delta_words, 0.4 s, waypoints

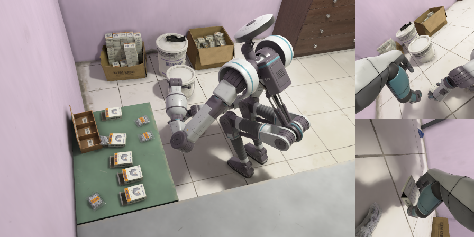R 36 1958 1723, -35 77 53, -83 0 -55, 62, tips 22 19 153, 29 101 155, 5 102 154. L 38 1604 1675, 0 100 0, 9 0 -100, 44, tips 19 -14 150, 21 -102 151, 8 -54 93. Base. Camera 2036, 2 74 67, 100 -3 0

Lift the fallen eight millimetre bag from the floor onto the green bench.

R right 6 up 44 away 4 close 14t500512499i500492499m500495500 L right 0 close 1t500499500i500500500m500500500 B500500500
